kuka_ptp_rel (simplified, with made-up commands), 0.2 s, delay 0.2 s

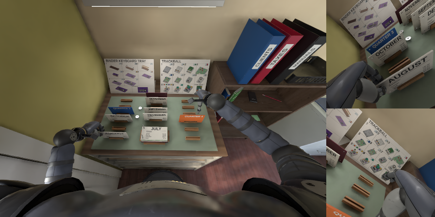R joints 29 44 -44 112 16 -69 52, 559 -216 174, 17 0 -99, 99 -1 17, 96, tips 15 -19 119, 21 111 122, 4 113 122, -12 114 118, -28 111 98. L joints -20 20 22 119 34 -69 -9, 386 376 89, 0 -4 -100, -100 1 0, 0, tips 15 -39 123, 21 -54 125, 4 -54 124, -12 -49 122, -27 -51 110. Torso joints 865. Base. Head 0 54. Camera 123 0 716, 58 0 -81, 0 -100 0

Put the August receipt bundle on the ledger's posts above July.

L: PTP_REL {A1 3.96, A2 3.45, A3 1.01, A4 4.03, A5 2.04, A6 -7.75, A7 4.26}
